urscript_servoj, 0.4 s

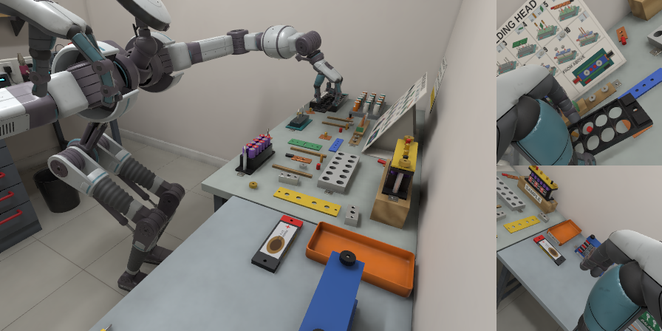R joints 147 112 -54 126 -73 102 -162, 341 -542 1161, 1 0 -100, 100 1 1, 119, tips 21 -14 152, 30 130 154, 6 130 155. L joints 139 60 -95 100 79 -60 23, 834 309 942, 3 7 -100, -94 34 -1, 30, tips 21 -24 153, 22 -93 155, 9 -55 79. Torso joints 271. Base. Camera 733 -971 1296, -16 86 -49, 98 20 2
servoj([2.5640, 1.9476, -0.9441, 2.2004, -1.2658, 1.7811, -2.8278]) # right
rq_move(0) # right
set_thumb([0.021, -0.014, 0.152]) # right
set_index([0.030, 0.130, 0.154]) # right
set_middle([0.006, 0.130, 0.155]) # right
servoj([2.4192, 1.0489, -1.6649, 1.7492, 1.3762, -1.0533, 0.3983]) # left
rq_move(191) # left
set_thumb([0.021, -0.024, 0.153]) # left
set_index([0.022, -0.093, 0.155]) # left
set_middle([0.009, -0.055, 0.079]) # left
set_torso([0.271])
set_base([0.000, 0.000, 0.0000])

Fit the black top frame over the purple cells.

servoj([2.5646, 1.9456, -0.9408, 2.1981, -1.2648, 1.7838, -2.8274]) # right
servoj([2.4335, 1.0174, -1.6571, 1.9355, 1.2956, -1.1201, 0.6426]) # left
rq_move(223) # left
set_thumb([0.022, -0.038, 0.151]) # left
set_index([0.024, -0.079, 0.153]) # left
set_middle([0.009, -0.056, 0.079]) # left
set_torso([0.269])
set_base([0.000, 0.000, 0.0001])
